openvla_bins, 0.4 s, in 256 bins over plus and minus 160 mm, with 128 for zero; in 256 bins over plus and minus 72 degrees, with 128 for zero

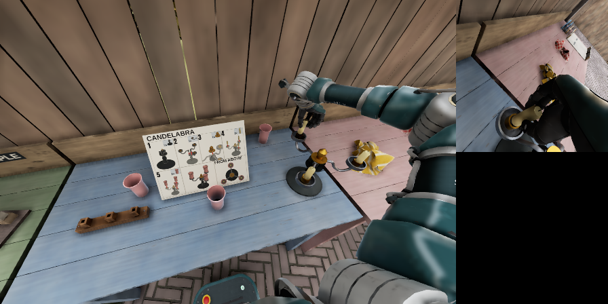R 333 -123 668, 5 68 73, 88 -38 29, 15, tips 15 32 124, 21 63 125, 4 61 125, -13 57 122, -27 59 109. Base. Camera 662, 0 -68 -74

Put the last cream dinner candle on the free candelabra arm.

128 134 134 128 129 128 0 128 128 128 128 128 128 128 128 128 128 128 128 128 128 128 128 128 128
